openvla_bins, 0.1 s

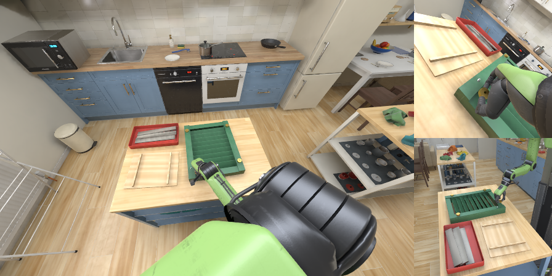R -56 198 797, -1 62 78, -47 -69 55, 9, tips 18 29 107, 18 63 108, 7 44 66, -10 41 59. Base. Head -35 52. Camera 818, 0 -62 -79

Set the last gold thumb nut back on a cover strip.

121 121 132 127 127 127 0 128 128 128 128 128 128 128 128 126 128 128 128 128 128 128 128 128
